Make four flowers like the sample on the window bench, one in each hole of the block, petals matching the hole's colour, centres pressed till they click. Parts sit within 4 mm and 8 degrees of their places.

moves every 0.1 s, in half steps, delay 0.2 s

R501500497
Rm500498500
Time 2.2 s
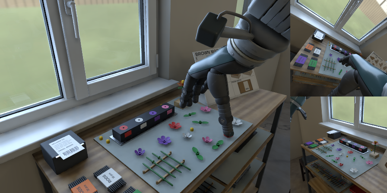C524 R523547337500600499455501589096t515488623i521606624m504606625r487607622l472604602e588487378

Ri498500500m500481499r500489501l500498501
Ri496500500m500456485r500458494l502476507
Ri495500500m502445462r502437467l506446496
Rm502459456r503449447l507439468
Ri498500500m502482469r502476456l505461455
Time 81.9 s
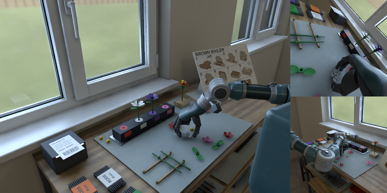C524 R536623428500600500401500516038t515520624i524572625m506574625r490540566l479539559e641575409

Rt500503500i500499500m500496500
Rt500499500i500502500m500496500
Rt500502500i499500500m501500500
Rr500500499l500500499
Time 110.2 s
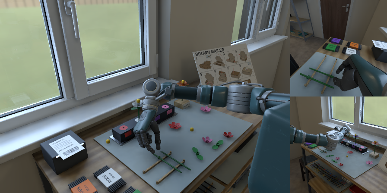C524 R502618400535587464428501431004t515533624i516561626m506544575r490540567l479539560e578575411

Rr500500499
hold
R499506498
R499518498
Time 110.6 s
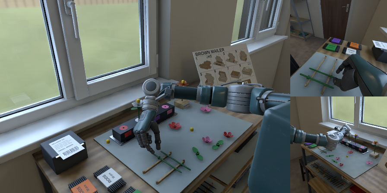C524 R502618400535587464428501431005t515532624i516561626m506544575r490540566l479539560e578575411

R499526498e495506496
R499528498e495506496
R499518498e495504496
R500510496
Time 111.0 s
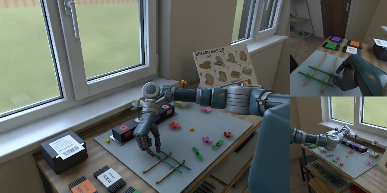C524 R502622400535587464428501431005t515532624i516561626m506544575r490540566l479539560e578576411

hold
hold
Rt500505500i501495500
hold
Rt500505500i501494500
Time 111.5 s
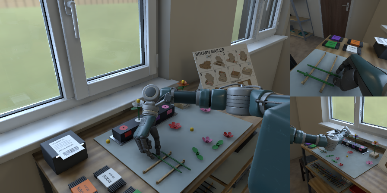C524 R502624400535587465428501431005t515532624i516561626m506544575r490540566l479539560e578577410

Rt499505500i500494500
Ri500495500
Rt500501499i500497499m500500499l500500499
Rt501505498i501493497m500500498r500500499l500500498
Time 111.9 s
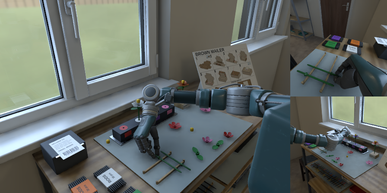C524 R502624400535587465428501431000t515538625i516555627m506544575r490540566l479539560e578577410

Rt501508497i501493497m500500497r500500497l501500497
Rt501512497i501494498m500500497
Rt501511497m500500497r500500497l501501497
Rm500500497r500500497
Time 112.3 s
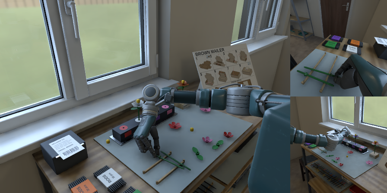C524 R502624400535587465428501431000t515536625i517551625m506544572r490540564l479539558e578577410

Rt502511497m500500497l500500498
Rm500500497r500500497l500500498
R501492497
R501478497501500502500m500500497r500501498l500501498
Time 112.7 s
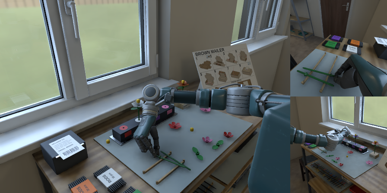C524 R502624400535587465428501431000t515537625i517551625m506544569r490540561l479540555e578577410

R502452499506502506500t501510498i501494498
R503424501516504514500t500505499i500501500m500500501r500502501l500500501
R506406506525504520500t501505499m500500504r500500503l501499503
R508402512528506522500t501504500i500502501m500500505r500500504l501499504e553448528
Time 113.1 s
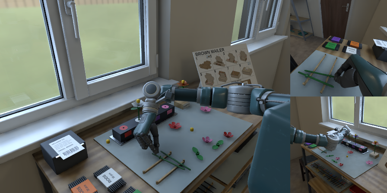C524 R502617400532589467427501432000t514539625i517548625m506544566r490541559l478540553e582573413

R510408520528506525500t501504499m500500505r500499504l500499504e549446525
R510414527528506525500m500500504r500500504
R512420533530506524500t501508498i500496499r500500502
R513424542530506524500t501507498m500500499r500500499l500501499
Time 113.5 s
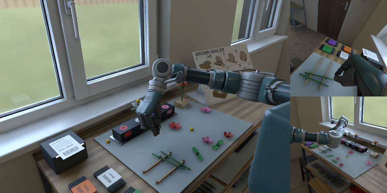C524 R503598404515598485424501435000t514540625i517551626m506543572r490540563l479539558e593563418

R517430549530506524500m500500498
R516436554529506527500m500500498
R517446560531504525500l501500499
R519452566530504524500t501505498m500500499
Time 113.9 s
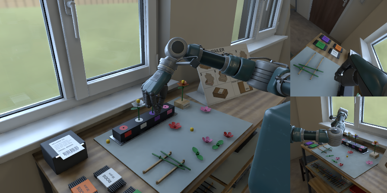C524 R506583415498600505421502438000t514541625i516552626m506544571r490540563l478540557e603557420

R519460571530506524500r500500499e548490500
R519468574528506525500e551496498
R520476575531506525500m500500499
R520484580531506525500i501495498r500501499l500500499
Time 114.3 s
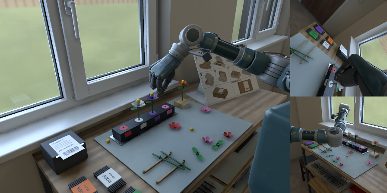C524 R509573430481594527419500441000t514541625i517552626m506544570r490540563l479540556e612554420

R520490580530506524500m500500499
R519498581530506524500i501496498m500500499r499501499
R519506581531506525500i501496499m500500499
R520516580531506525500i501496499r500500499
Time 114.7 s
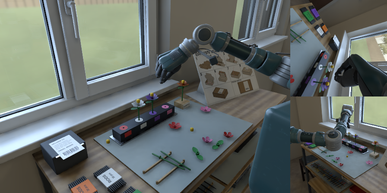C524 R513569448466582546417497444000t514541624i517552625m506544569r490541562l479540556e621558419

R520526575528506525500r500500499
R515536569527504523500
R511542555525504520500t501504498e524542485
R507542536520504516500e516536488
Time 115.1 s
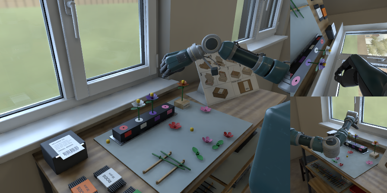C524 R517573465456564563415494447000t514541624i517552626m506544569r490541561l479540555e628567416

R506538520514502510500e512528490
R503530508509502506500i501497499
R499520503
R498508497501500502500
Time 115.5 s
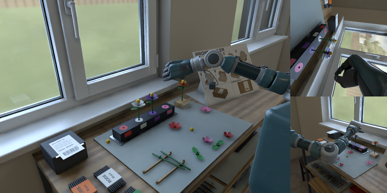C524 R519581473451551571415492448000t514541624i517552626m506544569r490541561l479540555e631572413

R498502497
hold
hold
R498486489499500498500t501503499i500498499
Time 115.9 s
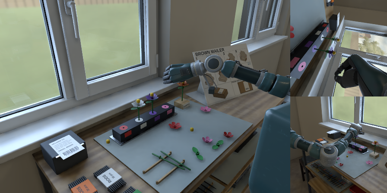C524 R519583474451549572415492448000t514541624i518552626m506544569r490541561l479540555e631573413

R494474480495498496500t501497500i500504501m500500502r500500502l500500502
R490462459488496489500t500491500i499510501m500500505l501499503
R487460439482494479500t500489500i499511500m500500505
R483464425477492475500t500492500i498508499r500500502l500500502
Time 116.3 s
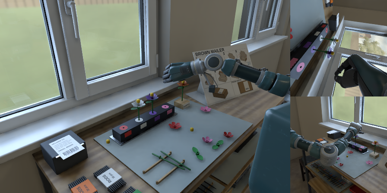C524 R518580471451552570415492447000t514540624i518554626m506544570r490541562l478540556e631570414

R481474419474492474500i498503499r500500502
R480482418474492474500i499501500r500500502l500500501
R481486415474490474500t500501500i499500500
R479494416474490474500r500499501
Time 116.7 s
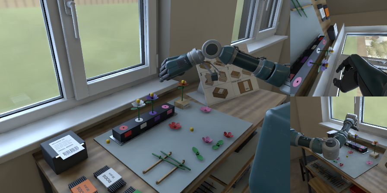C524 R515574456459571557417497444008t514531624i516563625m506544574r490541564l478539559e625562417

R479498416473492472500r500499501
R480506418473492472500e453474509
R479512419474492474500
R480520420474490474500
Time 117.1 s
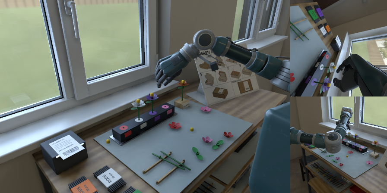C524 R511574438471587540421501439007t514531624i515563626m506544574r490540566l479539559e616557419

R479526423474490474500
R480534425474492474500
R481540429474492474500
R481550434474492474500
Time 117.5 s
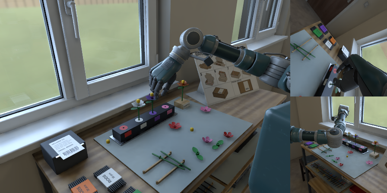C524 R508579422486597521426503433007t514531624i515563626m506544574r490540566l479539559e605556420

R483558440474490474500
R485564448474490474500
R485570455474492474500e449530487
R487572465475492476500e453530485
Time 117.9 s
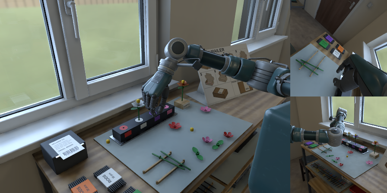C524 R505590408503600502431504428007t514531624i515563626m506544574r490540566l479539559e594561419

R490570473478492476500
R494562483481494481500
R495554489486496485500
R496550493488496489500
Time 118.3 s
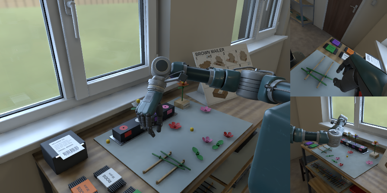C524 R503604401521597485435502424007t514531624i515563626m506544574r490540566l479539559e585567415

R496548493488496489500
R497540495492496491500
R498528497496498493500
R498514497498498497500
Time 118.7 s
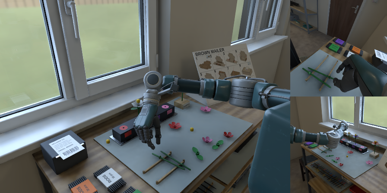C524 R503615400530593477438500422007t514531624i515563626m506544574r490540566l479539559e579573412

hold
hold
hold
R501508497
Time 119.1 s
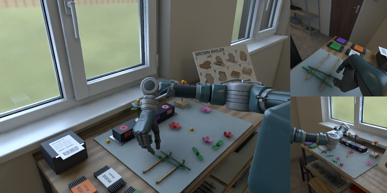C524 R503618399532591476439500421007t514531624i515563626m506544574r490540566l479539559e578573411

R499518498
R499524498
R499520498
R499512498500502500500
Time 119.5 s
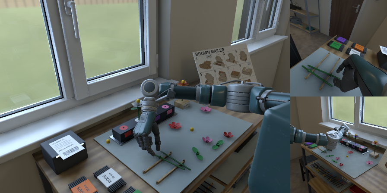C524 R503621400532592476439501421007t514531624i515563626m506544574r490540566l479539559e578575411

hold
hold
hold
hold
R501500497
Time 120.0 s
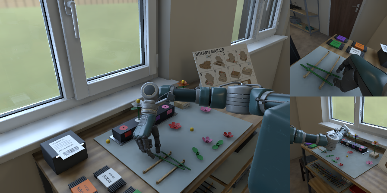C524 R503622400532592475438500422007t514531624i515563626m506544574r490540566l479539559e578576411

R501502497
R501504497
R498504497
R498504497
hold
R501502497
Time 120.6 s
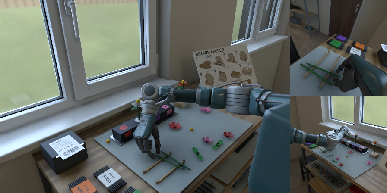C524 R502623400532591475438500422007t514531624i515563626m506544574r490540566l479539559e578576410

R501504497
hold
R499504498
R499500498t501505499i501494498
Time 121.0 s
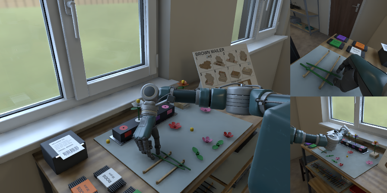C524 R503624400532591475438500422007t514531624i515563626m506544574r490540566l479539559e578576410

Rt502514496i503485495m500500497r500500497l500501498
Rt503521492i504478491l501500497
Ri503484493m500500497r500500497l501500497
Rm500500497r500500497l501501498
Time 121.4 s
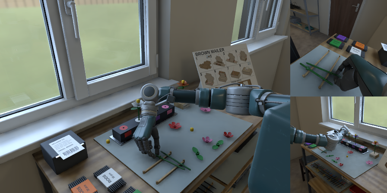C524 R502624400532591475438501422000t516539622i518554623m506544572r490540564l479539558e577576410

R501498497t501513495i501486494m500500497r500500497l501500498
Rt501507498i499492497m500500497r500500497l500500498
Rt500497502i498502502m500500497r500500497l500500498
Rt501494503i499505503m500500497l500500498
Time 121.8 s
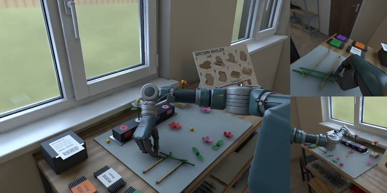C524 R503624400532591475438500422000t515542621i517551622m506544568r490540560l479539555e578576410

Rt501496502i500503502r500501498l500501499
Rt500494502i499507502m500500502r500501502l500500502
R501500497500498500500t500498501m500500509r500500508l500499507
R501498497t500503501i499503501
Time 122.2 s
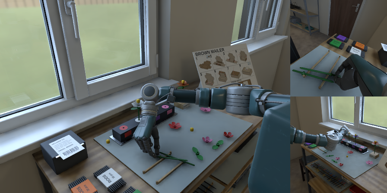C524 R503624400532592475438500422000t515536623i517555625m506544566r490541559l479540553e578576410

hold
Rt500505500
Rt500505500
Rt500503499i501496499
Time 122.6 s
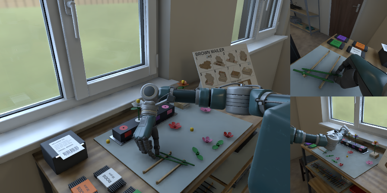C524 R503624400532591475439500421000t515539624i516559626m506544574r490540566l479539560e577576410

Rt500506497i501491497m500500497r500500497l500500498
Rl501500497
Rt500507498m500500497r500500497
Rt501507498i501494498m500500497r500500497l501501497
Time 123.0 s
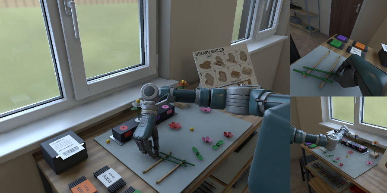C524 R503624400532591475439500421000t515540624i516556625m506544572r490540564l479539558e577576410

Rm500500497
Rm500500497r500500497l500500498
R499490498m500500497r500500497l500500498
R501474497501500502500
R502444499508504509500m500500497r499501498l500501498
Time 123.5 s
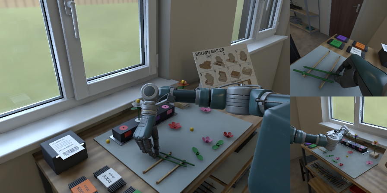C524 R503623400532591475439500421000t515541624i516557625m507544569r491540561l479539555e577576410

R506416501518506517500
R508402509524508523500
R509404513526510526500m500500499r500501499l500501499e555456526
R510412522526510529500e556456524
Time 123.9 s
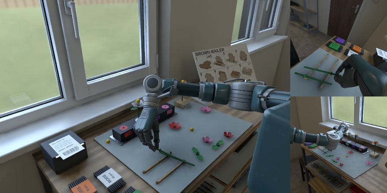C524 R503611401524596482437502423000t515541624i516557625m507544566r490541558l479540553e585570415

R511416528526510529500e555458519
R514422536526510526500
R515426542526510526500
R515434550526508529500
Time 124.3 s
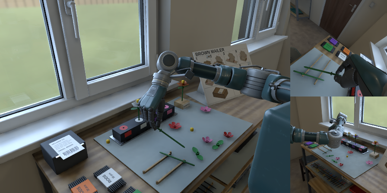C524 R504593407504600500431502428000t515541624i516557625m507544565r490542557l478541552e597561419

R515440557526508529500
R517448563527510528500
R520456568527510528500
R519464571527510528500
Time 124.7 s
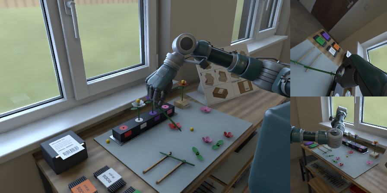C524 R507579419484597519426501433000t515541624i516557625m507544565r490542557l478541552e608558420

R519472574527510528500
R519478578527510528500e552512493
R520484580526510529500e551514491
R520492580526510529500
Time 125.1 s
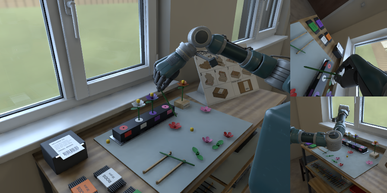C524 R511572435468586539421498439000t515541624i516557625m507544565r490542557l478541552e619559419

R519502581527510528500
R519510581527510528500
R518518579527508528500
R517528575526508526500
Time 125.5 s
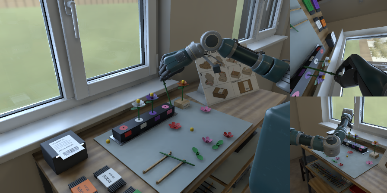C524 R515570454456570556418493443000t515541624i516557625m507544565r490542557l478541552e627565416

R514538567524508527500
R511542550521508522500
R507542533517506515500
R503536519511504510500
